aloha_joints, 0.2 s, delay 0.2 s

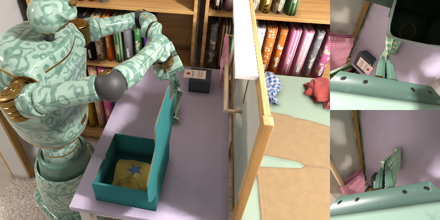R joints 118 0 -98 80 -113 83 125, 551 101 223, 33 19 -92, -86 -35 -38, 4. L joints 97 45 -71 119 118 -128 47, 512 196 224, 37 7 -93, -86 -35 -37, 3. Torso joints 250. Base. Camera 663 -865 944, -12 74 -66, 99 16 0
[1.695, 0.778, -1.239, 2.084, 2.063, -2.242, 0.815, 0.03, 2.061, 0.004, -1.719, 1.392, -1.979, 1.449, 2.174, 0.03, 0.250, 0.000, 0.000, 0.000]

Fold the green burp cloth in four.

[1.640, 0.789, -1.262, 2.148, 2.014, -2.204, 0.850, 0.01, 2.025, 0.030, -1.740, 1.480, -2.010, 1.432, 2.245, 0.05, 0.250, 0.000, 0.000, 0.000]
